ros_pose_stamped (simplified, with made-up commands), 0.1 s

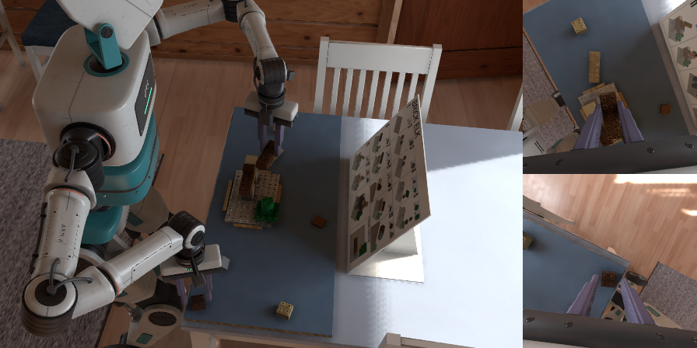R 273 -332 53, 0 1 -100, -98 -21 -1, 46. L 438 71 152, 1 1 -100, 93 -37 0, 30. Base. Camera 438 -1028 1224, -1 68 -73, 100 3 1
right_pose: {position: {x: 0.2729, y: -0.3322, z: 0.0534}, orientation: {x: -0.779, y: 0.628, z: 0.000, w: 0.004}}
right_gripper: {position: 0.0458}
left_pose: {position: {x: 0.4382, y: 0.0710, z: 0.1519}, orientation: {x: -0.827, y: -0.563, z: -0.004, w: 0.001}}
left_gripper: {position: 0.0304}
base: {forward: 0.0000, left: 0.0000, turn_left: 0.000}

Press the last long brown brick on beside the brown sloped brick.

right_pose: {position: {x: 0.2730, y: -0.3321, z: 0.0535}, orientation: {x: -0.779, y: 0.628, z: 0.000, w: 0.004}}
left_pose: {position: {x: 0.4056, y: 0.0311, z: 0.1552}, orientation: {x: -0.786, y: -0.619, z: 0.001, w: 0.002}}
left_gripper: {position: 0.0000}
